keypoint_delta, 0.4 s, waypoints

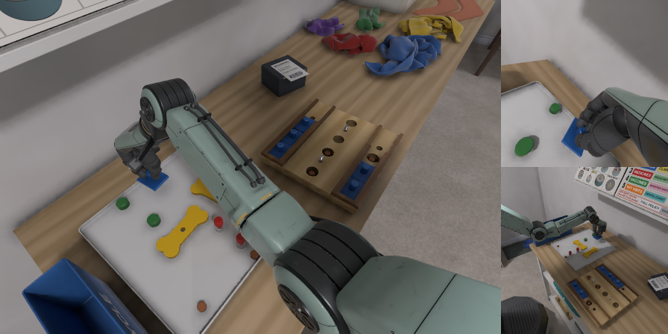R -258 497 393, 0 100 0, -88 0 48, 10, tips 19 41 148, 31 71 150, 8 70 150, -13 50 72. Base. Camera 573, -2 78 63, 100 3 0

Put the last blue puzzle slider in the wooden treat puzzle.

R579459518488500500509500496t501508498i500496499m500497498r500501496 B500500500
